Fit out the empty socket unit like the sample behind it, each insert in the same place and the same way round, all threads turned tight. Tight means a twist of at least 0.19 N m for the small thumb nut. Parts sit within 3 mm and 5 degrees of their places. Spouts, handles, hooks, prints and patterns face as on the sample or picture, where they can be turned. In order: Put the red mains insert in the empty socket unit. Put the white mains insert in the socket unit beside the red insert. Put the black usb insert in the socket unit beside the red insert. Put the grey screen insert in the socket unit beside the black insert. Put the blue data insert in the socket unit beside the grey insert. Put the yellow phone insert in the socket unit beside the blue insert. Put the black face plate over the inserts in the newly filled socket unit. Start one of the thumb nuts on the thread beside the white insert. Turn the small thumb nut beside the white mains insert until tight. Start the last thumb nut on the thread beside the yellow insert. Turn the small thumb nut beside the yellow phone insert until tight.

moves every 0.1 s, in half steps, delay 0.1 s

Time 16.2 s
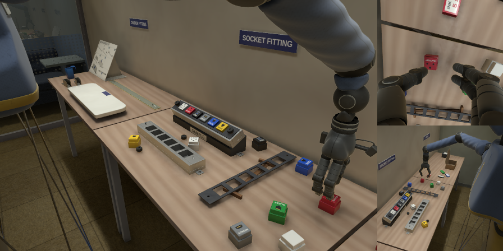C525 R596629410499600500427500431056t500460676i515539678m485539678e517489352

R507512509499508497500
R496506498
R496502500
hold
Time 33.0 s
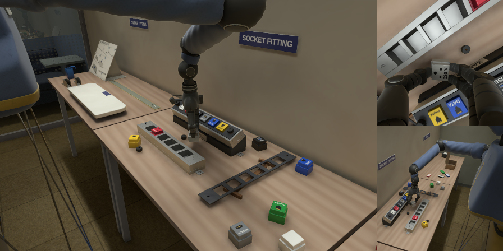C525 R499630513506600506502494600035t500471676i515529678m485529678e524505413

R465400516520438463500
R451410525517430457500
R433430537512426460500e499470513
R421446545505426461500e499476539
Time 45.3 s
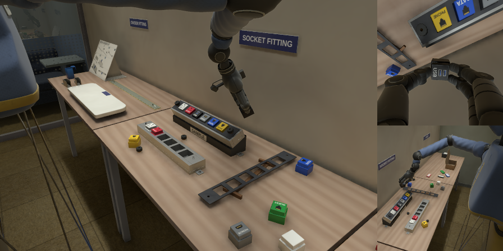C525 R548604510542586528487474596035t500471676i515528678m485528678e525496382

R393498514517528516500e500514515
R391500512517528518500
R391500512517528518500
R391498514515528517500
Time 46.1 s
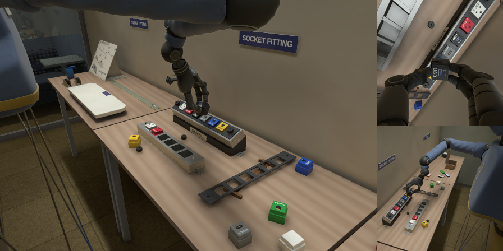C525 R504604515535587534534454582035t500471676i515528678m485528678e525503393

R393504512511528522500
R397514514506528526500
R401526515500528532500e496506561
R412546514493528534500e498496564
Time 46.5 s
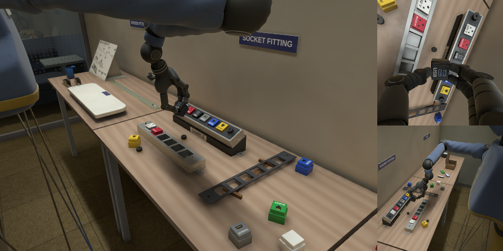C525 R482605518528590535557456569035t500471676i515528678m485528678e524507405

R428562512489524532500e491514555
R454576507486520529500e489542528
R477576504486516524500e490550509
R491556501489512517500e494538500
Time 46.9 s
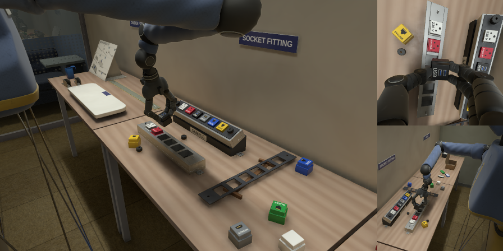C525 R467618520512596524577475559035t500471676i515528678m485528678e523510418

R497530501494506510500e498518495
R497512503498502506500
R497504503
hold
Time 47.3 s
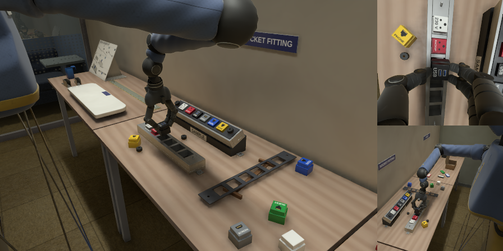C525 R466627520504598518582486556035t500471676i515528678m485528678e522515419

R498498499
R498498499
hold
R497498501
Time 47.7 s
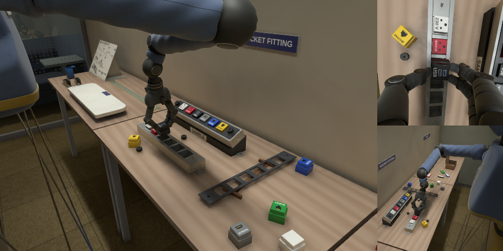C525 R466628520504598518582486556035t500471676i515528678m485528678e522516418

R497506501498500499500
R496514500
R496518500498502499500
R496514498
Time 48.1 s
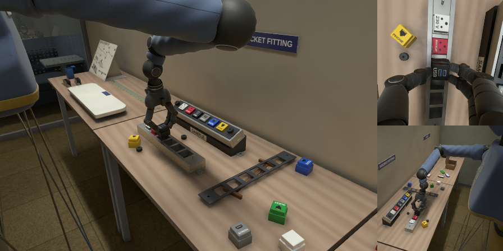C525 R466630520504598517582487556035t500471676i515528678m485528678e521517419

R498508495
R496504494497500501500
R497504501488500502500
R499508508481500503500e487522542
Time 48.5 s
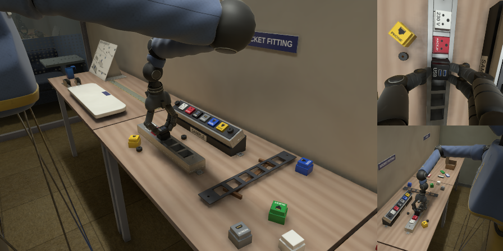C525 R465632519504599515582488555035t500471676i515528678m485528678e521518419

R500514511479500504500e482536543
R498516510481500503500e484532539
R499516508488500502500e490508535
R498514504494500500500e496494526
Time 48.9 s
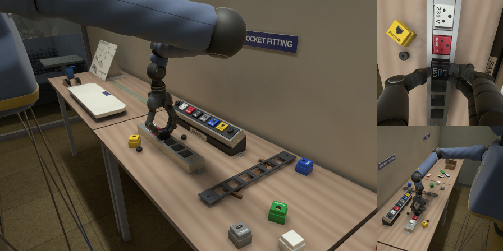C525 R466635521501600502582498557035t500471676i515528678m485528678e518523428

R497512501496500498500e501484518
R497510501e502486512
Re503488503
R497500501
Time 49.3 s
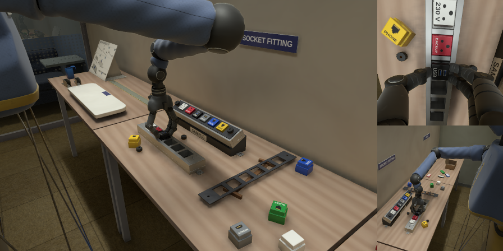C525 R466638521501600500583499556035t500471676i515528678m485528678e518521433

R497498501
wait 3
Rt500507498i500495499m500494499
Rt500501500i500499500m500499500
Rt500498500i500501500m500501500
Rt500497500i500503500m500503500
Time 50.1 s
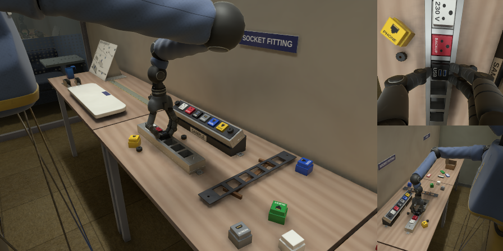C525 R466638521501600500583499556036t500470676i515529678m485529678e518520433

Rt500497500i500504500m500504500
Rt500493500i500508500m500508500
Rt500493500i500507500m500507500
hold
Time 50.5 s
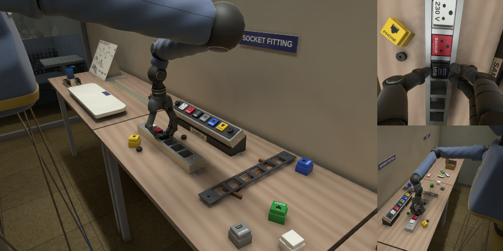C525 R466638521501600500583499556045t500466677i515534678m485534678e518520433

hold
Rt500499500
R497492501e501506492
R497482501e500516485
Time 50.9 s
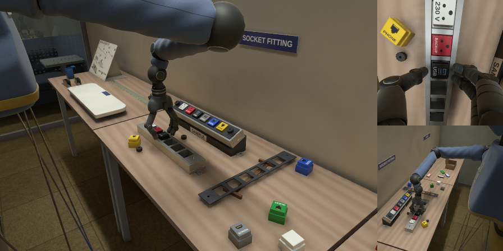C525 R466638521501600500583499556055t500460677i515538678m485538678e518520433

R502468490503496499500e506498474
R510454471507490494500e519468454
R518452447514480486500e525458424
R527464424520470478500
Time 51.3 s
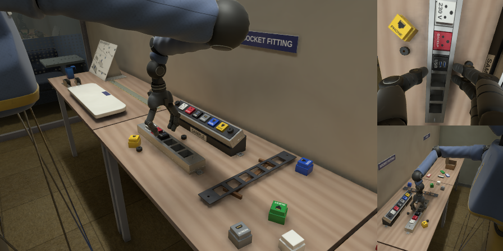C525 R468631517504600504579494560055t500460677i515538678m485538678e519518428

R534478412520456472500
R535486409516444466500
R532492416509438463500e502496369
R528498427500438463500e497494393
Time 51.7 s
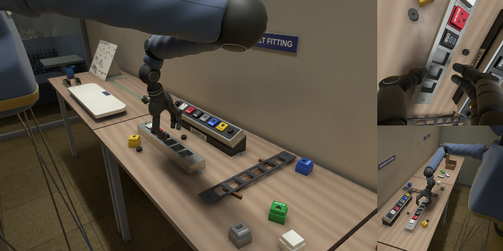C525 R476627500521595522551471581056t500460677i515538678m485538678e523514403

R526498437494440463500e494494404
R526498437486438466500e491494406
R528498432476434469500e493484411
R530500428471430471500e488478413
